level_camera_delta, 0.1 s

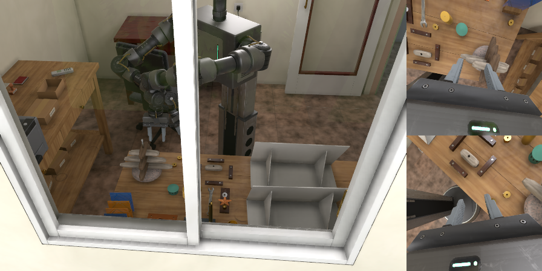R -101 1183 1441, 40 85 -34, -64 0 -77, 46. L -224 1058 1261, -2 99 -16, -100 -1 6, 50. Base. Camera 1323, -1 64 77, 100 1 0

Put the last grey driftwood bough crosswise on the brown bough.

R500500500 L548506467489501500500
